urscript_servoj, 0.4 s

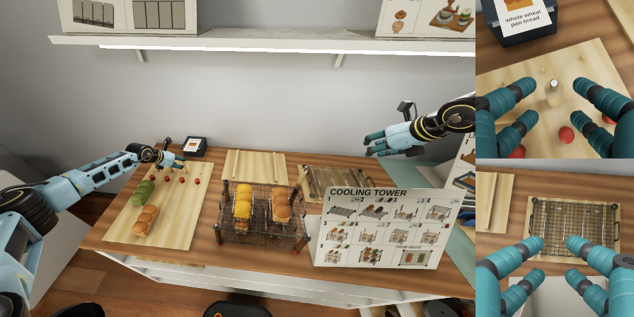R joints 126 74 -118 101 -92 65 -67, 561 -383 1190, 53 4 -85, 8 -100 1, 20, tips 18 -18 131, 19 18 131, -19 18 131, -19 -18 131. L joints 61 57 -76 73 -97 36 -98, 649 351 967, 60 -22 -77, -34 -94 0, 33, tips 19 24 131, 19 -25 131, -19 -24 131, -19 24 131. Torso joints 810. Base. Head 6 44. Camera 135 8 1515, 71 8 -70, 10 -99 0
servoj([2.2059, 1.2990, -2.0633, 1.7690, -1.5990, 1.1411, -1.1777]) # right
rq_move(209) # right
set_thumb([0.018, -0.018, 0.131]) # right
set_index([0.019, 0.018, 0.131]) # right
set_middle([-0.019, 0.018, 0.131]) # right
set_ring([-0.019, -0.018, 0.131]) # right
servoj([1.0601, 0.9897, -1.3230, 1.2656, -1.6915, 0.6204, -1.7018]) # left
rq_move(180) # left
set_thumb([0.019, 0.024, 0.131]) # left
set_index([0.019, -0.025, 0.131]) # left
set_middle([-0.019, -0.024, 0.131]) # left
set_ring([-0.019, 0.024, 0.131]) # left
set_torso([0.810])
set_base([0.000, 0.000, 0.0000])
set_head([0.1049, 0.7663])

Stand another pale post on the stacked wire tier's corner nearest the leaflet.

servoj([2.2066, 1.3004, -2.0632, 1.7706, -1.5995, 1.1416, -1.1774]) # right
servoj([0.9848, 0.9163, -1.3263, 1.1479, -1.6548, 0.5314, -1.7862]) # left
set_ring([-0.019, 0.023, 0.131]) # left
set_base([0.000, 0.000, -0.0002])
set_head([0.1037, 0.7664])
